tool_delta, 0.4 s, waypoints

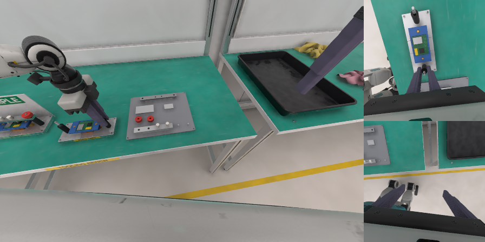R 317 157 198, 0 100 0, 100 0 -6, 128. L -313 393 289, 0 100 0, -15 0 99, 19. Base. Camera 442, 0 81 59, 100 0 0

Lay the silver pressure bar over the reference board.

R500500500 L500500495500500498515 B500500500
